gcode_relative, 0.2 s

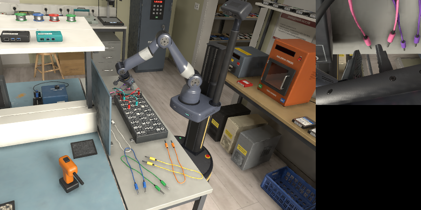R 344 -343 66, -51 -12 -85, 18 -98 3, 30. Base. Camera 1418 873 924, -65 -56 -52, -70 70 12

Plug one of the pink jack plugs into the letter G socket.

G91 G1 X0.1 Y-0.4 Z-12.6 A0.9 B0.7 C-0.1 S29.5
